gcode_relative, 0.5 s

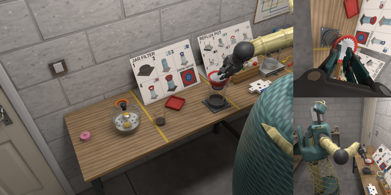R 567 -427 253, 48 -19 -86, 79 -33 51, 16. Base. Camera -19 521 1043, 61 -45 -65, -66 -75 -10

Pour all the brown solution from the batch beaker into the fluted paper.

G91 G1 X29.7 Y77.8 Z14.0 A11.5 B-0.8 C-2.9 S64.8
